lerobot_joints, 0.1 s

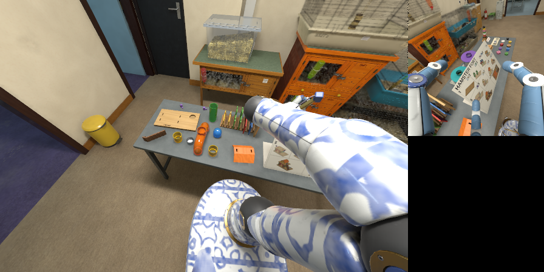R joints -12 -17 -3 138 -74 69 -114, 364 -184 421, 30 -86 -42, -81 1 -59, 110, tips 0 -66 147, 54 31 147, -54 31 147. Torso joints 530. Base. Camera 12 156 784, 58 4 -81, 7 -100 0
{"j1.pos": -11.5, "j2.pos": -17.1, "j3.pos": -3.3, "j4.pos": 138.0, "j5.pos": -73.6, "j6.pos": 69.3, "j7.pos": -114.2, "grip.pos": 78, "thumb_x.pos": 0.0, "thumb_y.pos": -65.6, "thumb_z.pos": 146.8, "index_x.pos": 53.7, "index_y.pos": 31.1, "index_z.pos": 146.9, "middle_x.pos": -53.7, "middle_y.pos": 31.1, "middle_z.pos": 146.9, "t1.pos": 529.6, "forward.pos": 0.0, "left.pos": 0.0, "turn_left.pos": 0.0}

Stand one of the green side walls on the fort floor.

{"j1.pos": -11.1, "j2.pos": -14.0, "j3.pos": -3.1, "j4.pos": 135.6, "j5.pos": -71.2, "j6.pos": 66.1, "j7.pos": -97.4, "grip.pos": 65, "thumb_x.pos": 0.0, "thumb_y.pos": -58.6, "thumb_z.pos": 146.8, "index_x.pos": 43.7, "index_y.pos": 25.1, "index_z.pos": 146.9, "middle_x.pos": -43.7, "middle_y.pos": 25.1, "middle_z.pos": 146.9, "t1.pos": 529.6, "forward.pos": 0.0, "left.pos": 0.0, "turn_left.pos": 0.0}
